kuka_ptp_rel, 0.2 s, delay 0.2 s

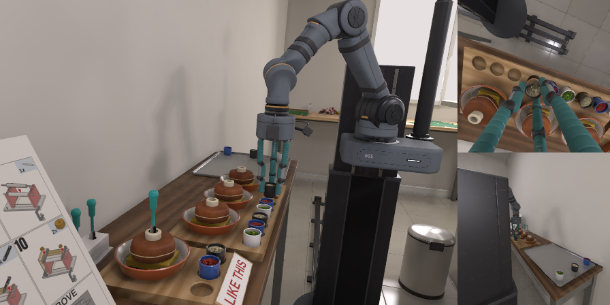R joints 8 48 27 113 -12 47 -40, 406 -299 66, 0 0 -100, 46 89 0, 36. Torso joints 748. Base. Camera 1304 -192 359, -94 -24 -22, -26 96 5

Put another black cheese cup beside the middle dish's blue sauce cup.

PTP_REL {A1 -0.28, A2 0.40, A3 1.55, A4 0.48, A5 0.68, A6 -2.41, A7 0.53}
GRIP(33.4)
